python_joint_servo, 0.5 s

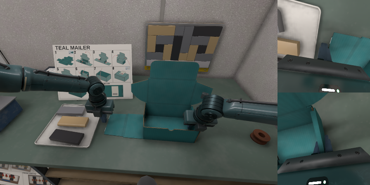R joints 82 49 -104 108 57 -64 71, 491 -211 895, 36 -1 -93, -4 -100 0, 9. L joints 96 32 -124 86 95 -58 50, 514 192 883, 6 0 -100, -3 -100 0, 0. Torso joints 444. Base. Camera 112 5 1383, 78 4 -63, 5 -100 0
right.servo_j([1.429, 0.852, -1.822, 1.883, 1.003, -1.119, 1.247])
right.gripper.move(0.009)
left.servo_j([1.677, 0.560, -2.162, 1.503, 1.663, -1.012, 0.871])
left.gripper.move(0.000)
torso.move(0.444)
base.move(0.000, 0.000, 0.000)

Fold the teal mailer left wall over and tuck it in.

right.servo_j([1.417, 0.849, -1.828, 1.870, 0.992, -1.105, 1.248])
right.gripper.move(0.000)
left.servo_j([1.627, 0.646, -2.077, 1.511, 1.749, -0.944, 0.758])
left.gripper.move(0.001)
